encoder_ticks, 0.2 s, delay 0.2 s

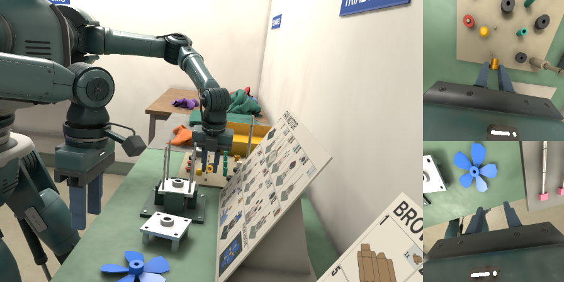R joints 91 74 -100 124 -95 82 -129, 361 -300 125, 1 1 -100, 1 -100 -1, 43. L joints 91 30 -112 88 -94 79 -27, 494 189 60, -1 21 -98, 100 7 0, 21. Torso joints 379. Base. Camera 613 -819 421, -12 96 -27, 98 15 11
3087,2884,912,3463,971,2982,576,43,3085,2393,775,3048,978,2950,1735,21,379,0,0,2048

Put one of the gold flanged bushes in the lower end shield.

3086,2884,911,3463,970,2981,577,43,3054,2531,838,3151,1040,2801,1654,0,379,0,0,2048
